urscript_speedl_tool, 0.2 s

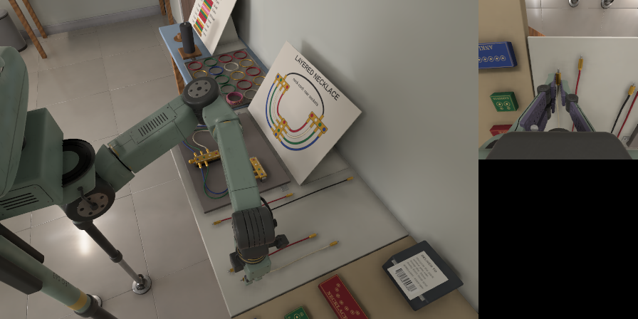R 17 742 251, 0 100 -1, -39 1 92, 7. Base. Camera 1593, -1 77 64, 100 2 0

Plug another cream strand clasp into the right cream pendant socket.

speedl(in_tool([-0.098, -0.003, -0.248, 0.19, -0.02, 0.01]), a=5)
rq_move(255)
set_base([0.000, 0.000, 0.00])
